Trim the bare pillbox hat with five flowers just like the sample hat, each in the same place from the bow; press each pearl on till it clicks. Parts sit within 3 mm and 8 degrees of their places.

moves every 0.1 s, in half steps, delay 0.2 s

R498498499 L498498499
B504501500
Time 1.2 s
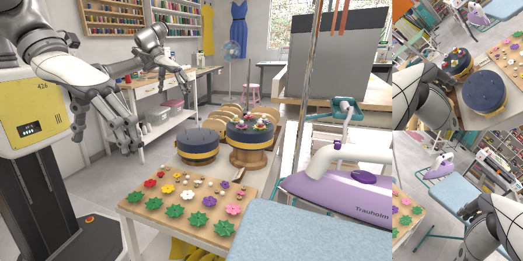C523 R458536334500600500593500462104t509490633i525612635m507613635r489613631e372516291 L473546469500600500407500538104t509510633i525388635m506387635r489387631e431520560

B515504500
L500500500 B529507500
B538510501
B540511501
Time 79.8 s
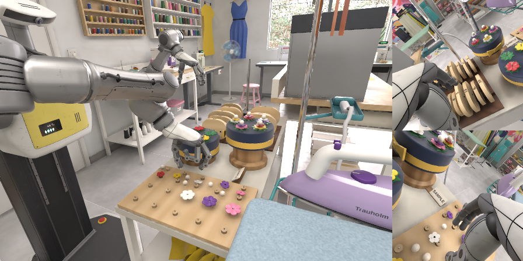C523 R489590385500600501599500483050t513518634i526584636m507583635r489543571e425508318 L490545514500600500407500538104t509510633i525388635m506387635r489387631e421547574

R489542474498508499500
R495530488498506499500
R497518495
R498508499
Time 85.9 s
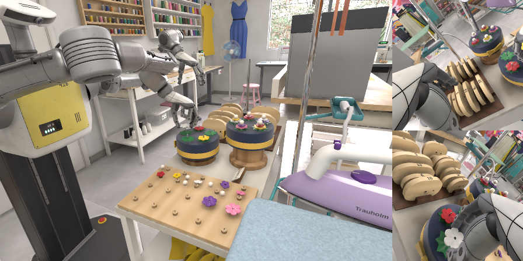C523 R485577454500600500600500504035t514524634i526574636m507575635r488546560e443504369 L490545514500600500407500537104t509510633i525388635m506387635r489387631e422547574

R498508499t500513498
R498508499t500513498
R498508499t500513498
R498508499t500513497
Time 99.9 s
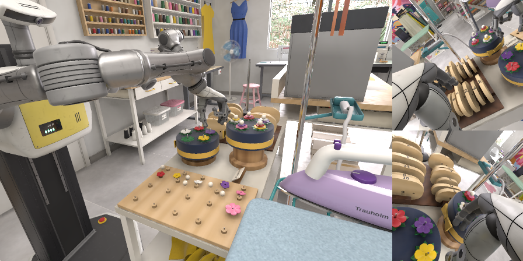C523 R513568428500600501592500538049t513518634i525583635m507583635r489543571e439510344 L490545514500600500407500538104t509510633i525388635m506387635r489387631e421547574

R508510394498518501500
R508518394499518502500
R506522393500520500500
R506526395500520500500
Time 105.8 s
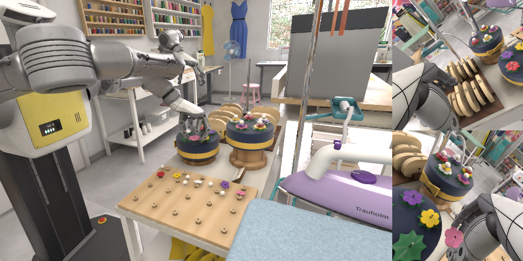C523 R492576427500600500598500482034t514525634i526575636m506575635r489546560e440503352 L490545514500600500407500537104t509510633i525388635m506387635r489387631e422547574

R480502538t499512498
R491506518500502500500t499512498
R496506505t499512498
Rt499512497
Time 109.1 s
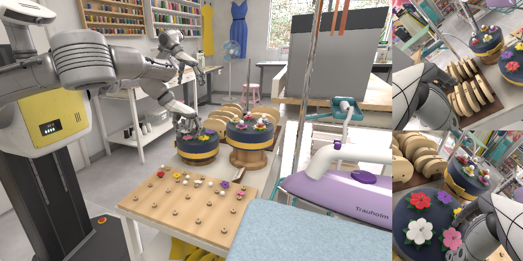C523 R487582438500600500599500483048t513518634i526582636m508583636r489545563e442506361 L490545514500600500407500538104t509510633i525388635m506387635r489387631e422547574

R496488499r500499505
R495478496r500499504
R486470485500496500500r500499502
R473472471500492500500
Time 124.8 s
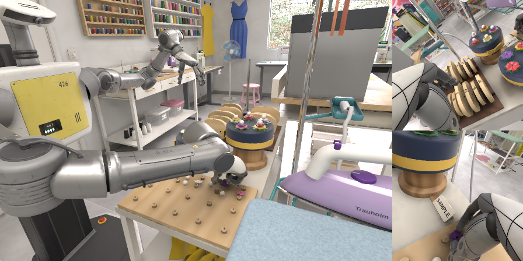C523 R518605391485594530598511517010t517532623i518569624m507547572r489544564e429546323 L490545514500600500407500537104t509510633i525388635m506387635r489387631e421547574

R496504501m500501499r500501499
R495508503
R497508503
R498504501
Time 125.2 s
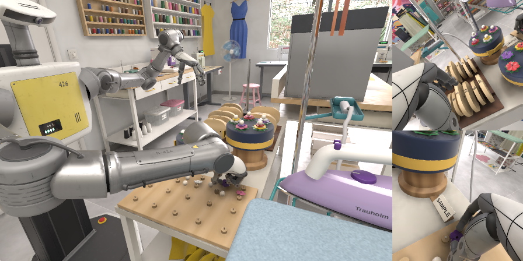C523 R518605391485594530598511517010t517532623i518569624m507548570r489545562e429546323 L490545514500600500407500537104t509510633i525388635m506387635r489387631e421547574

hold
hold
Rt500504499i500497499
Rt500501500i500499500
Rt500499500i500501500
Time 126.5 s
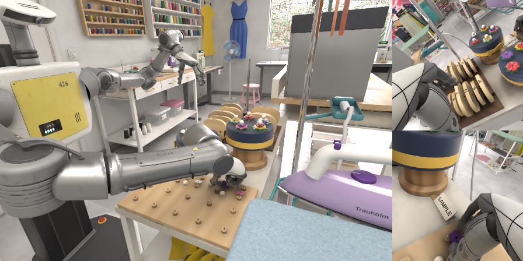C523 R518607391485594530598511517018t516527623i517575624m507547575r489544567e429547323 L490545514500600500407500538104t509510633i525388635m506387635r489387631e421547574

Rr500500502
R496498499499502502500m500500501
R496500501496514505500r500500501
R498500501495528509500
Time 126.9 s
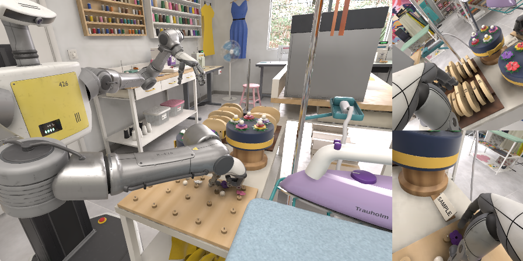C523 R518607391485594530598511517021t515525623i517576624m507547580r490544571e429546323 L490545514500600500407500538104t509510633i525388635m506387635r489387631e421547574

R498500501495536511500
R498498501495536511500
R498500501496526507500
R498500501497514503500
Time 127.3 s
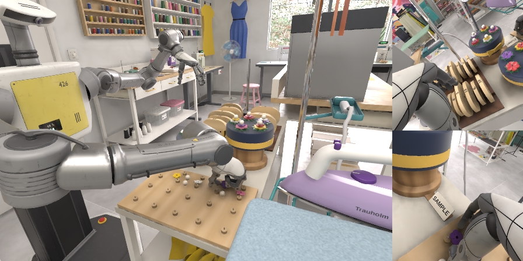C523 R518607392484594530598518497021t515525623i517576624m507547580r490543571e432540326 L490545514500600500407500537104t509510633i525388635m506387635r489387631e421547574

R498500501498506501500
R496498499
R496498499
hold
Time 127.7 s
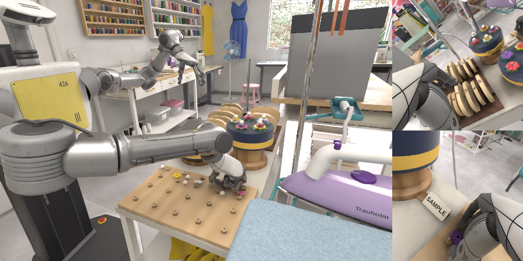C523 R518608392485594530597520487021t515525623i517576624m507547580r490543571e433539327 L490545514500600500407500538104t509510633i525388635m506387635r489387631e421547574

Rt500503500i500498500
Rt501506500i501495500
Ri501495500
Rt501506500i501495500
Rt501506500i500495500
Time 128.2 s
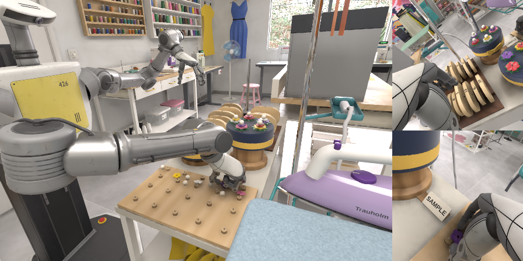C523 R518607392485594529597520487014t516530623i518572624m507547580r490543571e433539327 L490545514500600500407500538104t509510633i525388635m506387635r489387631e421547574

Rt500502499i500499499
Rt500504498i500496498m500500498r500500498
Rt500504498i501495498m500500496r500500497
Rt500505499r500500497
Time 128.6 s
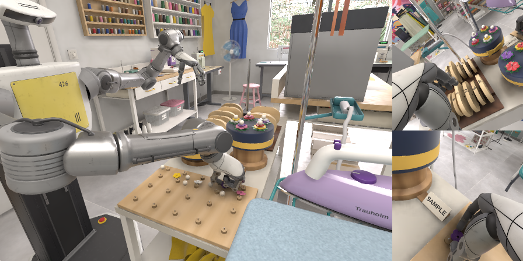C523 R518607392485594529597520487011t517532622i518571624m507547580r490543571e433539327 L490545514500600500407500537104t509510633i525388635m506387635r489387631e421547574

R499494498t500505499m500500497r500500497
R499490498t500505499m500500497r500500497
R499486496m500500497r500500497
R499484496t500505498m500500497r500500497
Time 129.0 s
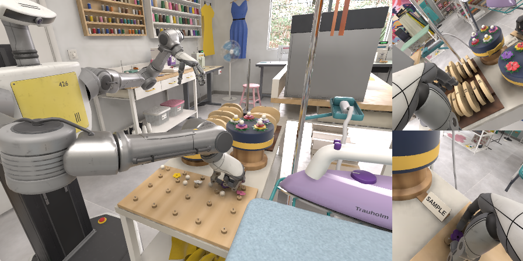C523 R518607392485594529597520487011t517532623i518570624m507547575r490543567e433538327 L490545514500600500407500537104t509510633i525388635m506387635r489387631e421547574

R499488496
Rt500505498m500501497r500501498
hold
hold
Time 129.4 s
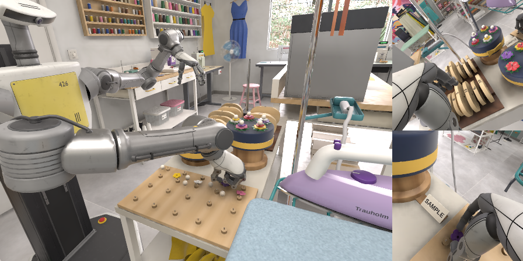C523 R518605391485594529597520487011t517532622i518570624m507547572r490544564e433537326 L490545514500600500407500537104t509510633i525388635m506387635r489387631e421547574

R498502501t500505499r499501499
R495506503
R495508503
R496506501
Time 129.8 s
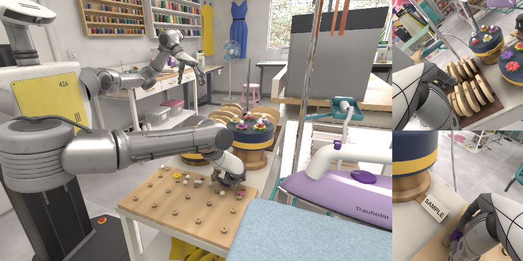C523 R518606391485594529597520487011t517532623i518570624m507548570r489545562e433538327 L490545514500600500407500537104t509510633i525388635m506387635r489387631e421547574

R498502501
hold
hold
hold
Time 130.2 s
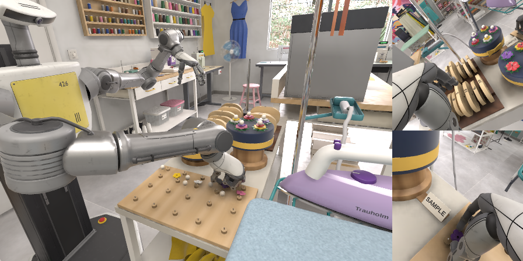C523 R518607392485594529597520487011t517532623i518570624m507548570r489545562e433538327 L490545514500600500407500538104t509510633i525388635m506387635r489387631e421547574

Rt500503499i500498499
Rt500501500i500499500
Rt500499500i500501500
hold
Rt500498500i500501500
Ri500502500
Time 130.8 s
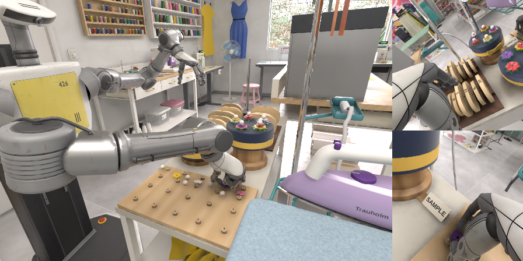C523 R518607392485594529597520487013t516531623i518571624m507548570r489545562e433538327 L490545514500600500407500538104t509510633i525388635m506387635r489387631e421547574

Rt499495500i499505500m500499503r500499503
Rt499495500i499505500m500499506r500499505
Rm500500507r500499506
Rm500500506r501499505
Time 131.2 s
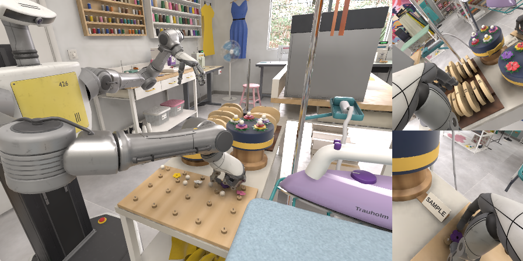C523 R518607392485594529597520487019t516527623i517576624m507547573r489544565e433538327 L490545514500600500407500537104t509510633i525388635m506387635r489387631e421547574

Rm500500504r501499504
hold
R496498499502496499500
R497498497506490495500m500500501
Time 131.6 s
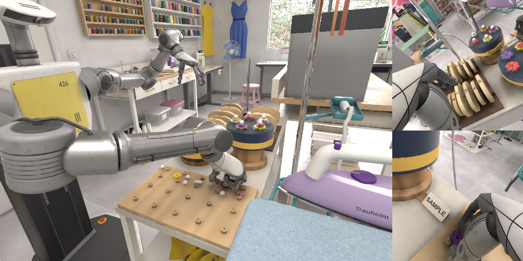C523 R518607392485594529597520487021t515525623i517577624m507547579r490543570e433538327 L490545514500600500407500538104t509510633i525388635m506387635r489387631e421547574

R497498495509484492500
R497498495511482491500
R497500497511478491500
R498500499508472488500
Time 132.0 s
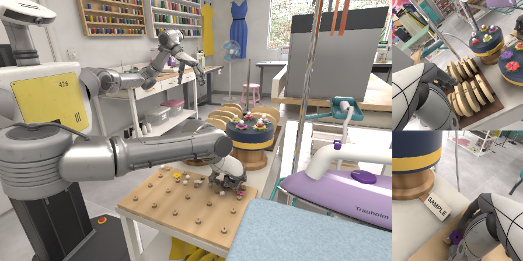C523 R518607391485594532598517495021t515525623i517577624m507547580r490543571e431542324 L490545514500600500407500538104t509510633i525388635m506387635r489387631e421547574

R496502499505472489500
R496500499504480493500
R496500501503490497500
hold
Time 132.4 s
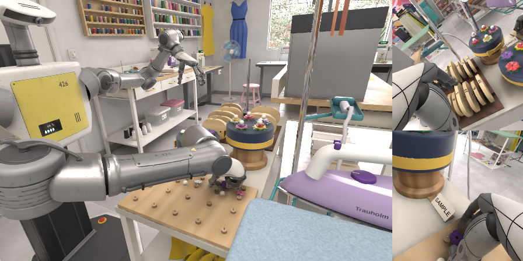C523 R518607391486593534599510514021t515525623i517577624m507547580r490543571e428548322 L490545514500600500407500538104t509510633i525388635m506387635r489387631e421547574

R498500499
hold
hold
Rt501504500i501496500
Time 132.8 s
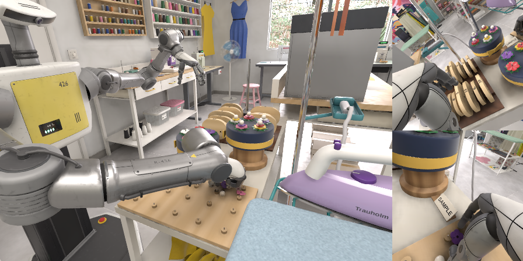C523 R518607392486593534598509517021t515525623i517577624m507547580r490543571e428549322 L490545514500600500407500537104t509510633i525388635m506387635r489387631e421547574

Rt501506500i501495500
Ri501495500
Rt501506500i500495500
Rt501506500i500495500
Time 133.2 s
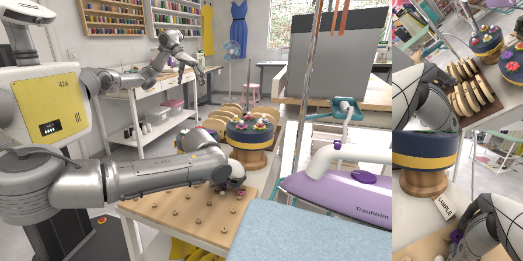C523 R518607391486593534598509517014t516530623i518572624m507547580r490543571e428549322 L490545514500600500407500538104t509510633i525388635m506387635r489387631e421547574

Rt501503500i500498500
Rt500503498i500497498m500500499
Rt500505497i501495497m500500496r500500497
R498496499t500505498
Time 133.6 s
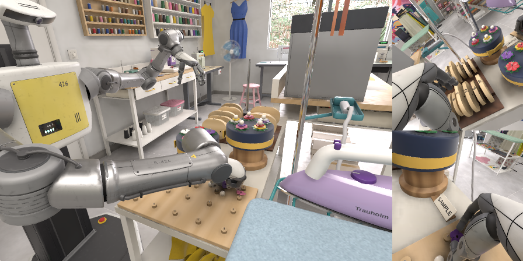C523 R518607391486593534598509517010t517532623i518570624m507547580r490543571e428549322 L490545514500600500407500538104t509510633i525388635m506387635r489387631e421547574

R498494499t500506499i501495499m500500496r500500497
R499488498t500506499m500500497r500500497
R498484493t500506499m500500497r500500497
R498484493t500505498m500500497r500500497
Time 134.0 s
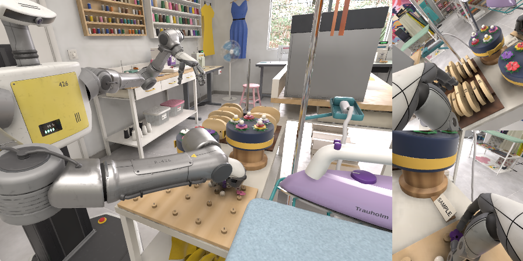C523 R518606391486593534598509517009t517533623i518569623m507547575r490543567e428549322 L490545514500600500407500537104t509510633i525388635m506387635r489387631e421547574

hold
Rt500505498m500500497r500501498
hold
hold
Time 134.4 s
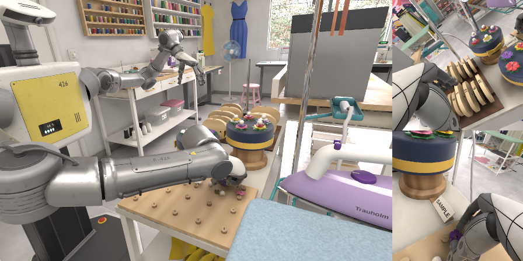C523 R518605390486593534598509517009t517533622i518569624m507547571r490544564e428548321 L490545514500600500407500538104t509510633i525388635m506387635r489387631e421547574

R498488501t500506498m500501499r499501499
R497478503498504499500
R491464510494508500500
R484456520491514502500
R475448536489520503500
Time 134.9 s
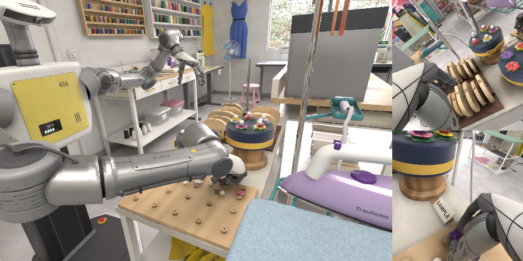C523 R518602391486593534598509515010t517533622i518569624m507548570r489545563e428544321 L490545514500600500407500538104t509510633i525388635m506387635r489387631e421547574

R466446551486522504500
R461448561484524504500
R458454565482524503500
R455458566483526501500
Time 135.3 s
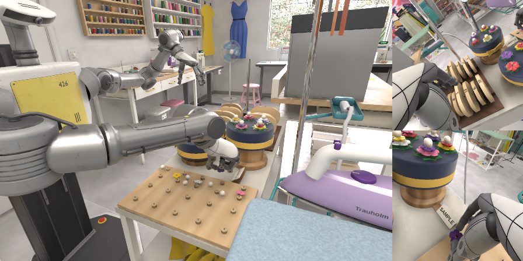C523 R513593399489595528599512500010t517533622i518569624m507548570r489545562e432529324 L490545514500600500407500537104t509510633i525388635m506387635r489387631e421547574

R455462566485526502500
R452464569485524502500
R454466572485524502500
R454468572485526500500e527464585
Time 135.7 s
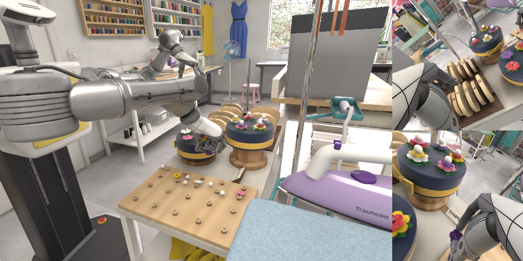C523 R504585412493598520597511480010t517533622i518569624m507548570r489545562e437515336 L490545514500600500407500537104t509510633i525388635m506387635r489387631e421547574

R452472571485526500500e525468593
R451476573484528499500
R452478571484528499500
R459486563486526498500
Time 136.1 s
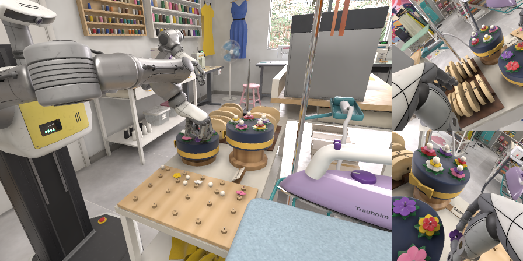C523 R495579426496599511592508462010t517533622i518569624m507548570r489545562e441507353 L490545514500600500407500537104t509510633i525388635m506387635r489387631e422547574

R467492547488522499500
R479500529490518499500
R487504515492514498500
R492506506
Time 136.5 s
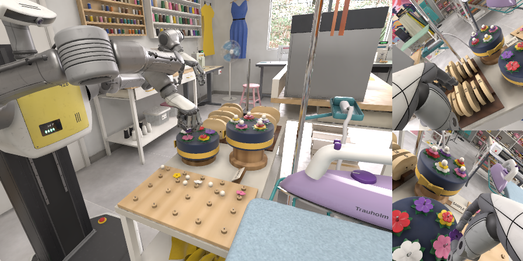C523 R488576437499600502584502446010t517533622i518569624m507548570r489545562e443504370 L490545515500600500407500537104t509510633i525388635m506387635r489387631e422547574

R496506501
hold
hold
hold
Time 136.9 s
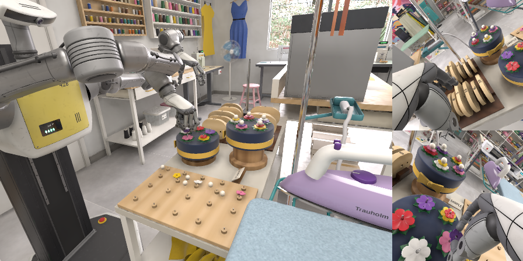C523 R487578438500600500582500442010t517533622i518569624m507548570r489545562e443504372 L490545514500600500407500538104t509510633i525388635m506387635r489387631e422547574

R498500499
R496502499
R496504499
R498506499
R498508499
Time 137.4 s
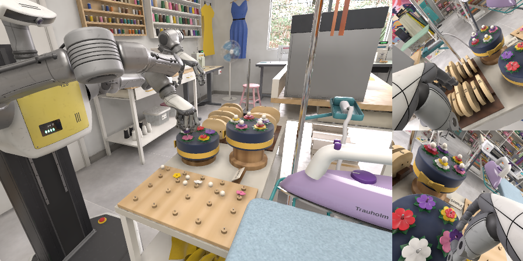C523 R487579438500600500582500442010t517533622i518569624m507548570r489545562e443505372 L490545514500600500407500537104t509510633i525388635m506387635r489387631e422547574

R498508499
R496508499
R496508499
R496508499
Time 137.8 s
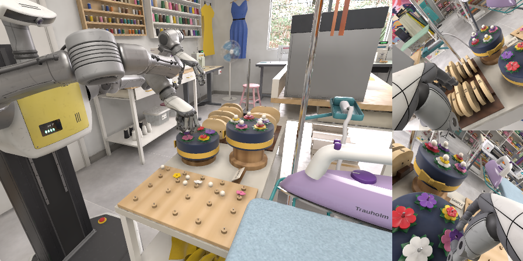C523 R487581438500600500582500442010t517533622i518569624m507548570r489545562e443506373 L490545514500600500407500537104t509510633i525388635m506387635r489387631e422547574

R498508499
R498506499t500505498r500501499
hold
hold
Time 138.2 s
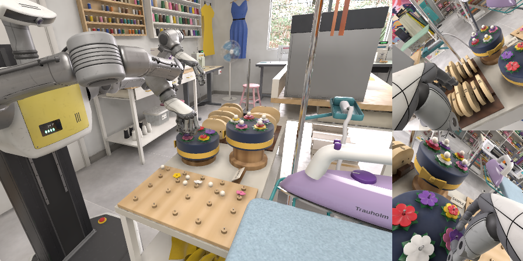C523 R487583438500600500582500442010t517533622i518569624m507548570r489545562e443507373 L490545514500600500407500538104t509510633i525388635m506387635r489387631e422547574

hold
Rt500503499i500498499
Rt500501500i500500501
Rt500499500i500501500
hold
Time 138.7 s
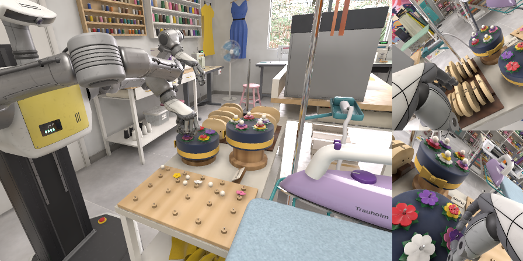C523 R487583438500600500582500442010t517533622i518570624m507548570r489546562e443507373 L490545514500600500407500538104t509510633i525388635m506387635r489387631e422547574

Rt500498500i500501499
Ri500502500
Rt499494500i499505500m500500501r500499501
Rt499494500i499505500m500499505r500498505
